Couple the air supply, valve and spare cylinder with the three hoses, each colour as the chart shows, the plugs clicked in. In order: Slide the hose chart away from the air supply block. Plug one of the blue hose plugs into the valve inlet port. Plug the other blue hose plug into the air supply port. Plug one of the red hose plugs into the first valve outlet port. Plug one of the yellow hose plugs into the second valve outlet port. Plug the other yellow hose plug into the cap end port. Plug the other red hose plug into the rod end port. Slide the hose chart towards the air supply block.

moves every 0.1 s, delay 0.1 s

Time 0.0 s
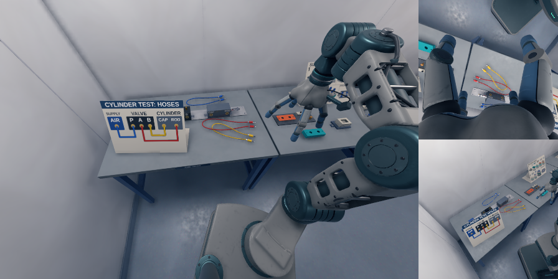C553 R581597348500600500405500531160t500407658i593500658m500593658r407500658e577547277

hold
Ri503500499r497500499
Ri511500495r489500495
Ri518500490r482500490
Ri523500486r477500486
Ri515500490r485500490
Ri513500490r487500490
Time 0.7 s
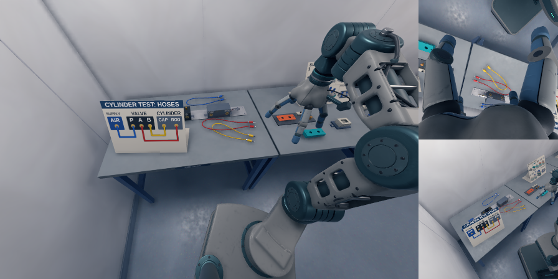C553 R581597348500600500405500531160t500407658i613500647m500593658r387500647e577547277

Ri509500493r491500493
hold
Rt500501500m500499500
Rt500512500m500488500
R500499500
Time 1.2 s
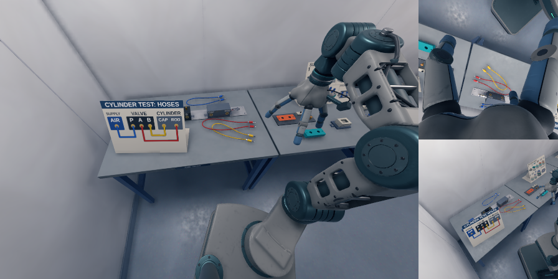C553 R581597348500600500405500531160t500408658i624500638m500592658r376500638e577547277

Rt500511499m500489499
R500499500t500511499m500490499
Rt500512500m500489500
Rt500512500m500488500
Rt500513500m500488500
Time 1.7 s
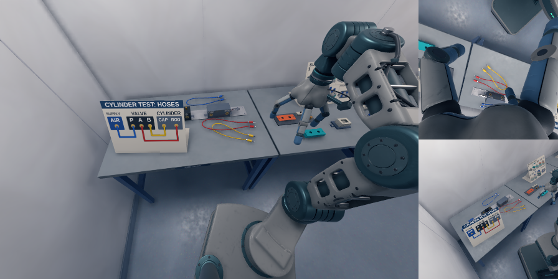C553 R581597348500600500405500531126t500429657i624500638m500574658r376500638e577547277

Rt500512500m500488500
R500498500t500512500m500488500
R500491500t500512500m500488500e500491500
R500484500t500512500m500488500e500483500
R500481500t500512500m500488500e500479500
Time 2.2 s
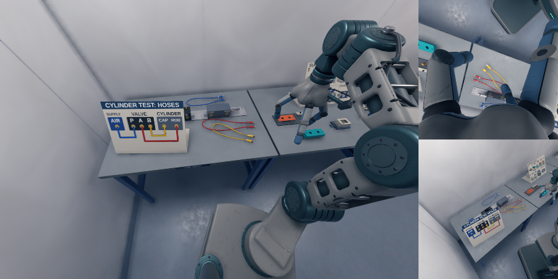C553 R581596348500600500405500531089t500448657i624500638m500556658r376500638e577549277

R500484500t500512500m500488500e500483500
R500491500t500512500m500488500e500490500
Rt500512500m500488500
Rt500512500m500487500
Rt500512500m500487500
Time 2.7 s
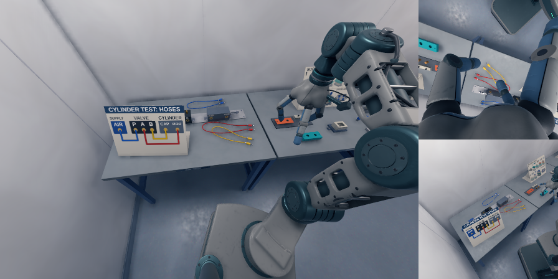C553 R581597348500600500405500531053t500467658i624500638m500538658r376500638e577547277

Rt500512500m500487500
Rt500505500m500487500
Rt500505500m500494500
Rm500494500 B500500505
Rt500505498m500494497 B500500516
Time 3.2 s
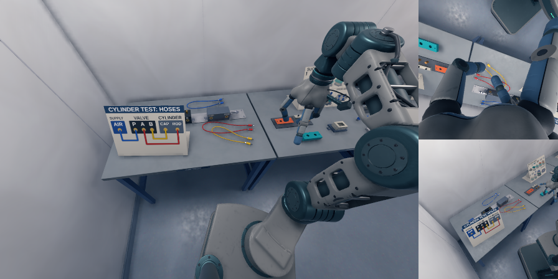C553 R581597348500600500405500531024t500479658i624500638m500522658r376500638e577547277

Rt500501500m500497500 B500500532
Rm500499500 B500500546
R498500500 B500500557
B500500564
B500500569
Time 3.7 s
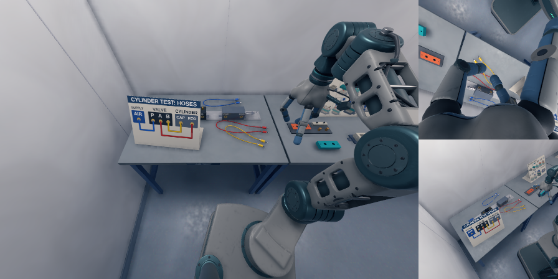C553 R581597348500600500405500531019t500481658i624500638m500519657r376500638e578547276

B500500571
B500500571
B500500567
B500500559
B500500548
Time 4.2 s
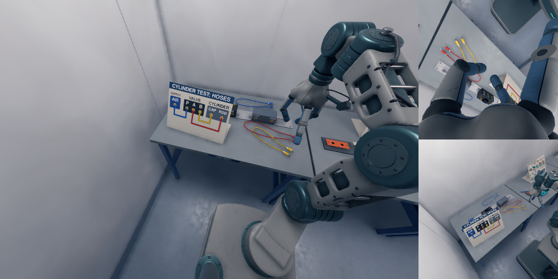C553 R581597348500600500405500531019t500481658i624500638m500519657r376500638e578547276

B500500536
R501500500 B500500522
B501500508
R502500500 B508500500
B520500499
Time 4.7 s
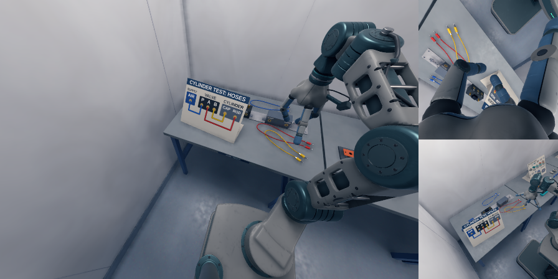C553 R581597348500600500405500531019t500481658i624500638m500519657r376500638e577547277

B532500499
B543500499
B552500500
R500500501 B558500500
B561500500
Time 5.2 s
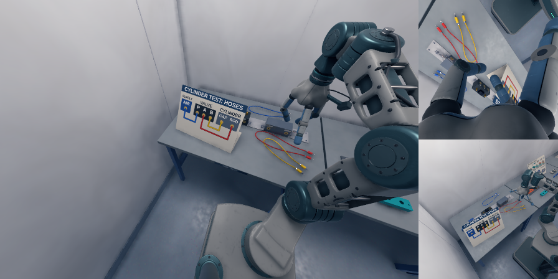C553 R581597348500600500405500531019t500481658i624500638m500519657r376500638e576547274

B562500500
B559500500
B554500500
B546500500
B535500500
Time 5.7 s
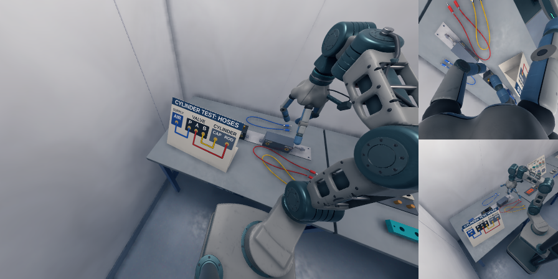C553 R581597347500600500405500531019t500481658i624500638m500519657r376500638e576547275

B522500500
B510500500
hold
hold
hold
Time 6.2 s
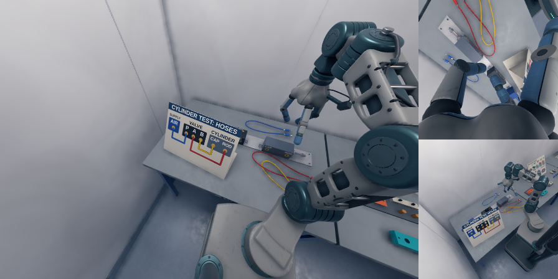C553 R581597348500600500405500531019t500481658i624500638m500519657r376500638e577547277

hold
R493501503500504500500t500495500m500505500
R485502506500509500500
R475504510500514500500
R467505513500519500500
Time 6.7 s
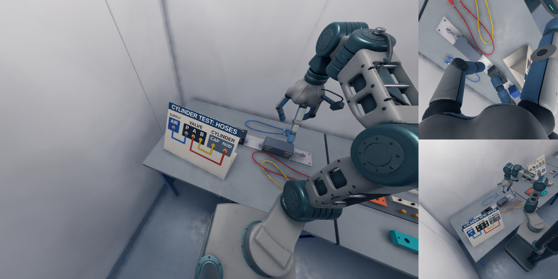C553 R577597349500600500408500539027t500477658i624500638m500523657r376500638e576547278

R458506517500524500500
R451507521500528500500
R447508522500530500500
R446508522500531500500
R446508522500531500500
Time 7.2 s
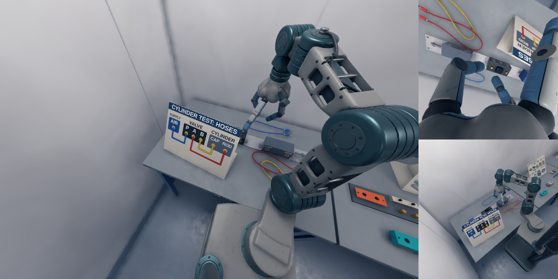C553 R553601359500600499436500577029t500476658i624500638m500524657r376500638e567547288

R446508522501531500500
R446508522501531500500e470503526
R446507522501531500500e468505527
R447507522501530500500e464507528
R447507522501530500500e459508526
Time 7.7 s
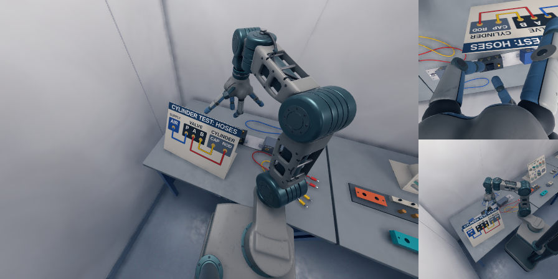C553 R525605371500600500488500599029t500476658i624500638m500524657r376500638e551549303

R447508522500530500500e455508524
R450508521500529500500e452509521
R456508518501525500500e456509515
R464507514501520500500e463508511
R475506510501515500500e474506507
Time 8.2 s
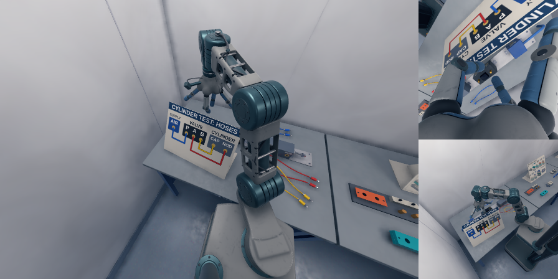C553 R499610382500600499538501592029t500476658i624500638m500524657r376500638e528554316

R484505507501510500500e485504505
R493502503e494502502
Re499501500
hold
R500500500
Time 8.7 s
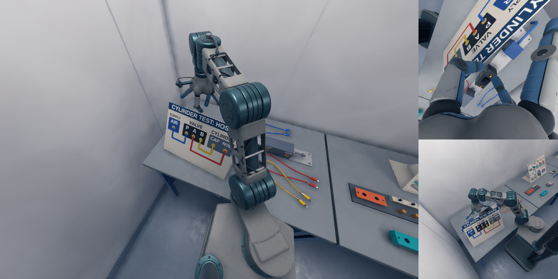C553 R493611384500600500550500587029t500476658i624500638m500524657r376500638e520556318

hold
hold
R498507497t500504498m500496498
R496515493t500513494i498500502m500481491r502500502
R495520490t500504498i499500500m500493497r501500500
R495521489t500512494i497500502m500481490r503500502
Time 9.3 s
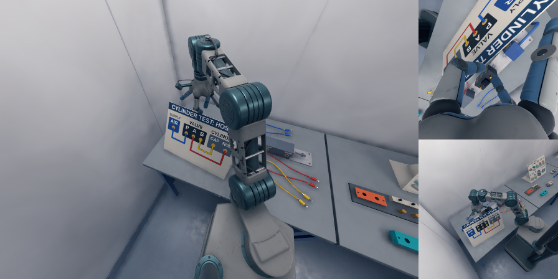C553 R492614383500600500549500587019t500481655i624500638m500519655r376500638e520555317

R495520491t500496504i501500499m500507505r499500499
R496516493t500503499i499500501m500495498r501500501
R498510495t500509495i493500505m500484490r507500505
R499506498500500500500t500512493i494500506m500482489r506500506
Rt500506497i494500506m500487493
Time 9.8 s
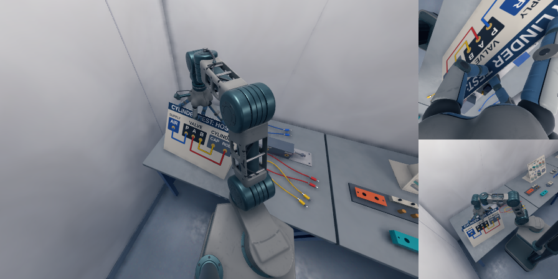C553 R490622379500600500549500587003t500489653i626500636m500510652r375500637e520554314

Rt500502500m500490495
Rt500500501i493500506m500491496
Ri493500507r507500507
Rt500501500m500490494
Ri494500506m500489494r507500507
R500505500i493500507
Rr508500506
hold
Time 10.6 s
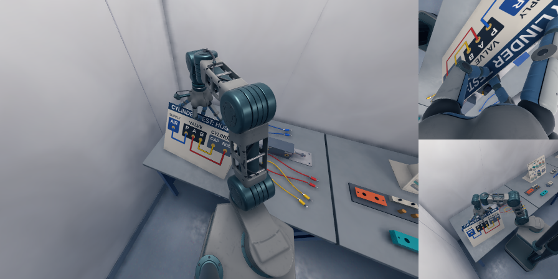C553 R490622379500600501550499587001t500490653i625500637m500510654r377500639e520553313

Rm500488493r507500506
R500505498t500501500
R497505490
R495505480498499500500
R493504473i493500507
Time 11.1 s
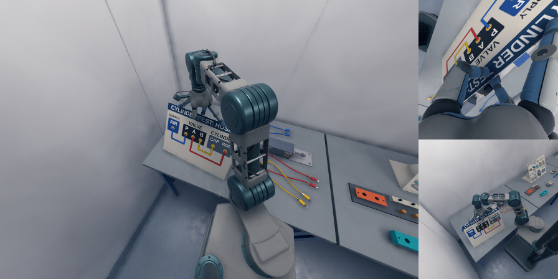C553 R489622377499600501550499587001t500491652i625500638m500511654r378500640e520553312

R492504472m500487492r507500506
R492504471
R492504471498500498500
R493504472m500486492r508500506
R493504476t500499501r508500506
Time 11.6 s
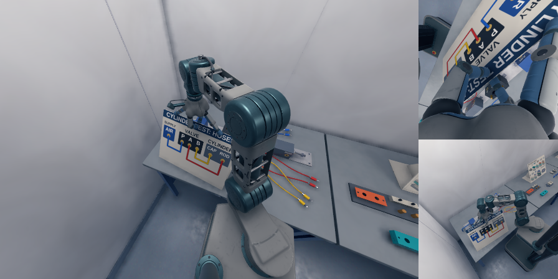C553 R485622363499600501550500586001t500491652i624500638m500511654r380500642e521550302

R496504484r507500506
hold
hold
Rr508500506
Rr508500506
R500500500500500500500m500485491
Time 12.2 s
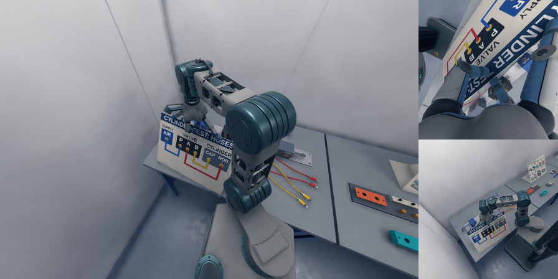C553 R484622358499600501550500586002t500490653i624500638m500511654r381500642e522549297

Rr507500505
Ri492500506r507500505
Rt500503498i492500506m500489494
R500500500500500500500i493500506
Rm500488493
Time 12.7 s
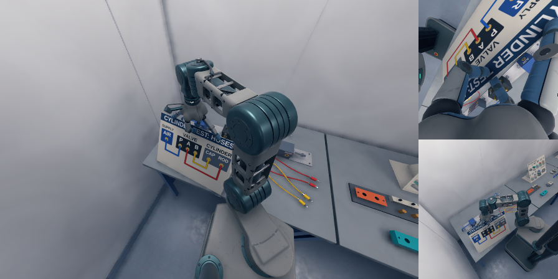C553 R484622358499600501551500586002t500491653i623500639m500512655r382500643e522548297

Rm500487493r507500505
Rt500501500
R500500500500500500500m500486492r507500505
hold
Rr507500505
Ri493500506
Ri495500504m500488494r505500504
R500503499499499499500i498500502m500495498r502500502
R501505499497499498500t500499500i501500500m500501500r500500499
R501505499t500498500m500502499r499500499
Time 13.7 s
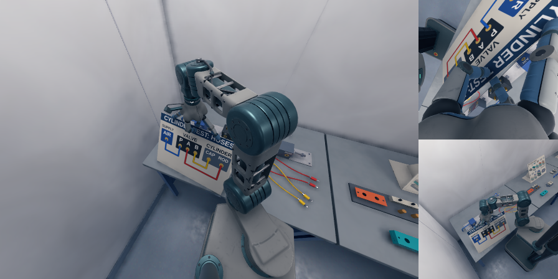C553 R484622358499600501551500586001t500492653i623500639m500512656r383500644e522548297

R501505499498499499500m500501499
R501503500r501500501
hold
Ri498500502
hold
Ri497500502
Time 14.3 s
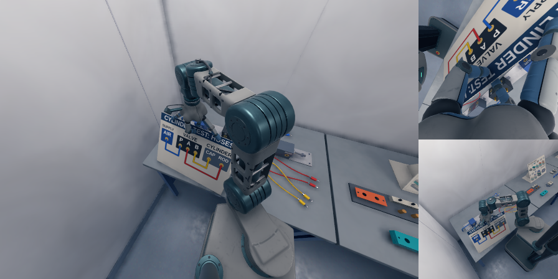C553 R484623358500600499549501587006t500490653i624500638m500515655r382500643e522549298

R501500501i497500503m500499500r502500502
R503491505
R507481510i497500503
R511475514m500498499r501500500
R516475516t500499501i500500499m500499499r499500498
R531487517500498499500t500495503i502500498m500502501r496500496
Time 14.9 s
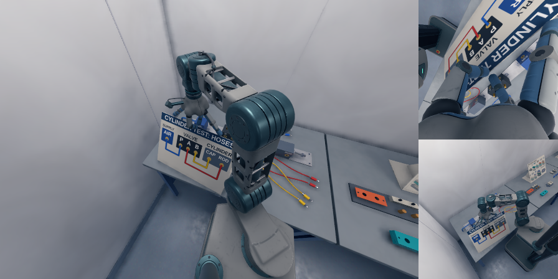C553 R486616361500600499550501587005t500490653i621500641m500514655r384500645e522549300

R547502517500497499500t500493504i503500497m500504502r494500495
R556513516499497499500t500494503m500504502
R557518515499497499500t500496502m500503501r496500497
R556521514500496499500t500497501m500502501r497500498
R556522514500496499500
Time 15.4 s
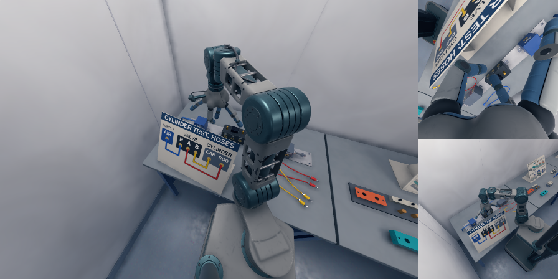C553 R509617370501600498545501589016t500483657i623500639m500517657r378500640e532549303

R556522513500497499500r499500499
R555523514500497499500
R555522513500497499500
R556522513500497499500
R556522513501497499500
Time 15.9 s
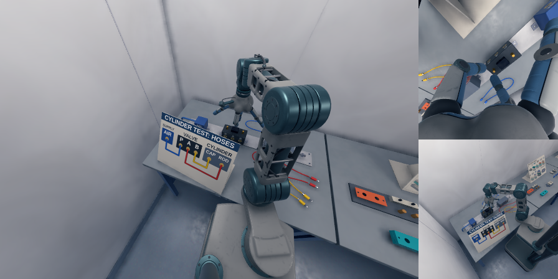C553 R539629377502600497539502592019t500481657i623500638m500519658r376500638e543550308

R555523513501496499500
R555523513500496499500
R556523513500497499500
R556523513500497499500
R555522513500497499500
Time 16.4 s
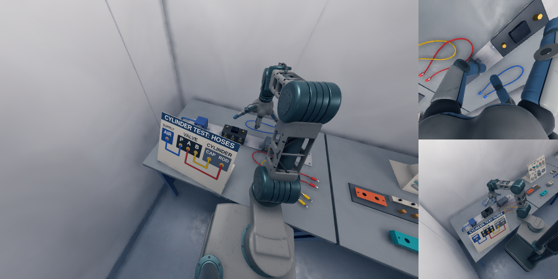C553 R568641383503600497533502594019t500481657i623500638m500519658r376500638e556553317

R555522513500497499500
R555523513501497498500
R555523513501497498500
R555523513501496499500
R556523513501496499500
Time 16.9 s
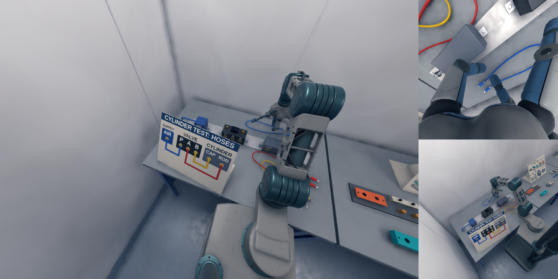C553 R597653390505600497527502596019t500481657i624500638m500519658r376500638e572562329

R556523513501497499500
R554522514500497499500
R552521513500497498500
R543518511501497498500
R531513508
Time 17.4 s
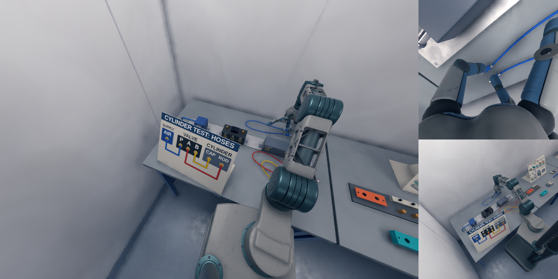C553 R627665396506600496521502598019t500481657i623500638m500519658r376500638e589580338

R516506505501499499500
hold
R500499502
hold
hold
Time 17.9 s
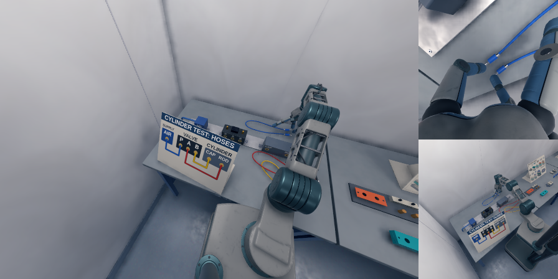C553 R635669398507600498519501598019t500481657i624500638m500519658r376500638e594588340

hold
R496506500501502500500
R493514500501505501500
R492521500501506501500
R493526500501505501500
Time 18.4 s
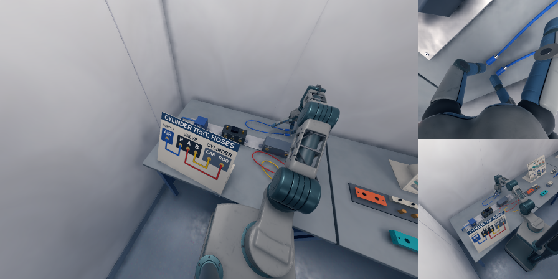C553 R634672398507600498522500597019t500481657i624500638m500519658r376500638e594588340

R495525500500503501500
R498520500
R499511501
R500505500
Rm500501500
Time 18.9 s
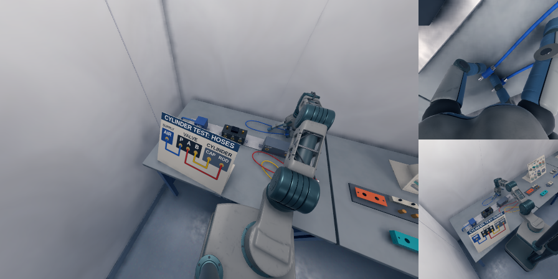C553 R632682399506600498527500596018t500481657i624500638m500518657r376500638e594592342

Rm500502500
Rm500502501
hold
Rt500499501
Rt500504501m500497501
Rm500496501
Rt500505500m500495500
Rt500506500m500495500
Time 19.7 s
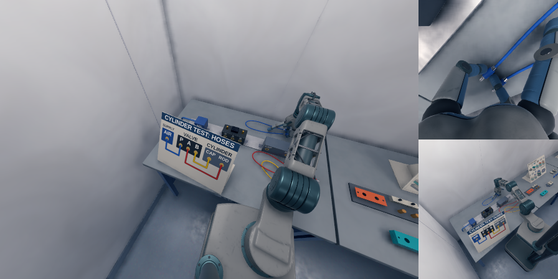C553 R632682399506600498527500596013t500484658i623500638m500516658r376500638e594591342

Rt500506496m500491495
Rt500517489i496500504m500474483r503500503
Rt500526481i493500506m500460468r507500506
Rt500528480m500459466r507500506
Ri493500505r507500506
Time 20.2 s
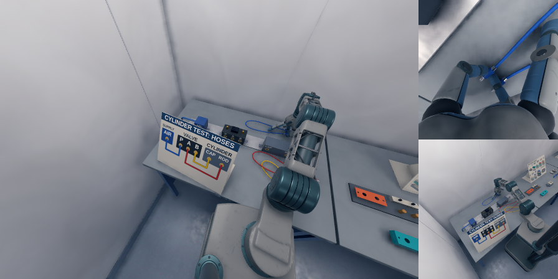C553 R632682399506600499527500596007t500488656i619500642m500514657r380500642e594591341

Ri493500505r507500505
Rt500526482i493500505r507500505
Ri493500505r507500505
Ri493500505r507500505
Rt500525484i508500493r492500494
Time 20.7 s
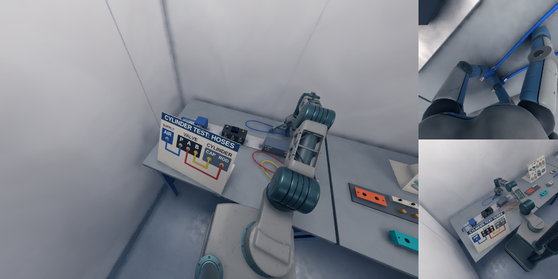C553 R632682399506600499527500596007t500488656i609500649m500514656r390500649e594591341

Ri512500490r491500493
Ri513500490r492500494
Ri512500490r493500493
Rr492500492
Rr492500492
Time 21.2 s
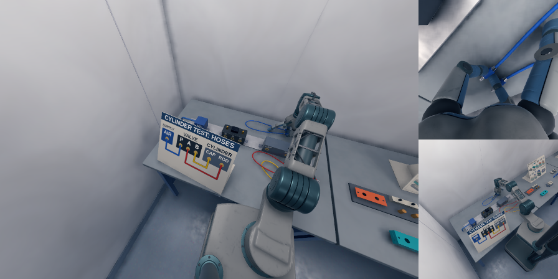C553 R632682399506600499527500596007t500488656i623500638m500513656r381500642e594591341

hold
hold
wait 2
R498489499
R494475500499498501500
R480465505500492501500
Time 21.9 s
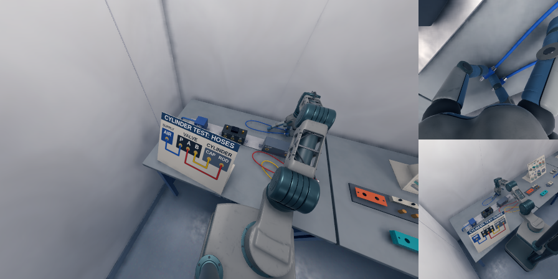C553 R631681398506600498527500596007t500488656i626500636m500513656r377500638e594591341

R465466509500487501500
R452474513500484501500
R446482514499484501500
R444487514499484501500
R444488514500484501500
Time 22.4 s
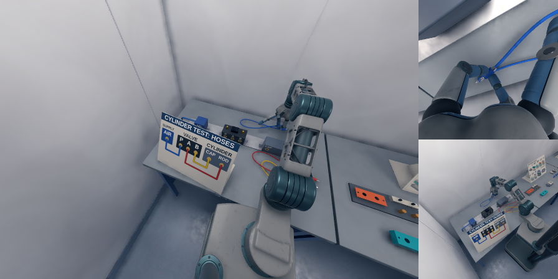C553 R610666405504600500502500600007t500488656i626500636m500513656r377500638e583580340

R444490514500484501500
R443490515500483502500
R443491515499483502500
R444491514499483501500
R444492514500484501500
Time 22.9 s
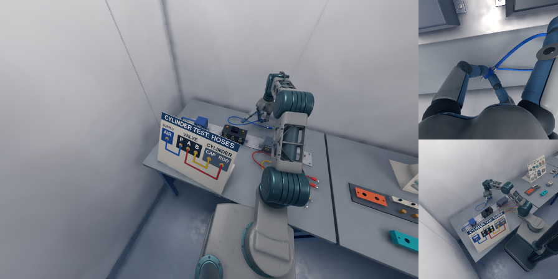C553 R580660412502600500472501596007t500488656i626500636m500513656r377500638e568577343

R443492514500484501500
R445493514499484501500
R447493513499484501500
R453494511500486501500
R459495506500488501500
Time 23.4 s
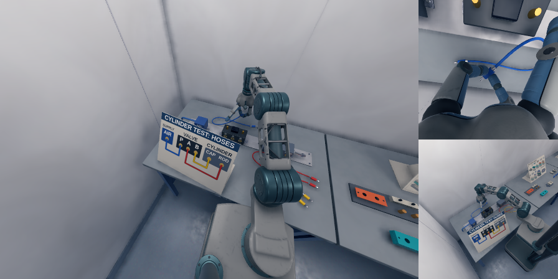C553 R551656420501600500446501584007t500488656i626500636m500513656r377500638e553581348

R464495492500487501500
R466494476501486500500
R472492459501486499500
R477493449501487499500
R480497445501487499500
